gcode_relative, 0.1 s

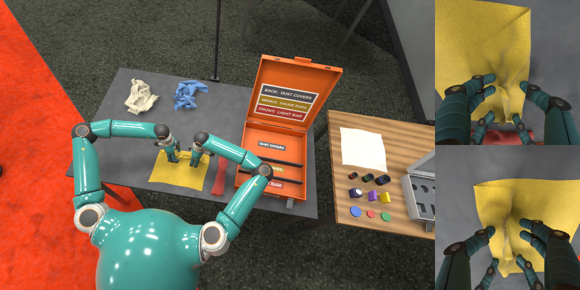R 485 -68 33, 0 17 -99, -100 2 1, 41, tips 0 -30 146, 12 28 147, -12 28 147. L 491 31 30, 1 -18 -98, 100 -1 1, 40, tips 0 29 146, 12 -28 146, -12 -28 147. Base. Camera 21 -215 1124, 46 3 -89, 16 -99 5

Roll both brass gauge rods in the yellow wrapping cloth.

T1 G91 G1 X-3.7 Y0.0 Z-0.1 A0.0 B0.0 C0.0 S39.9
T2 G91 G1 X-4.5 Y-0.1 Z0.2 A0.0 B0.0 C0.0 S39.7
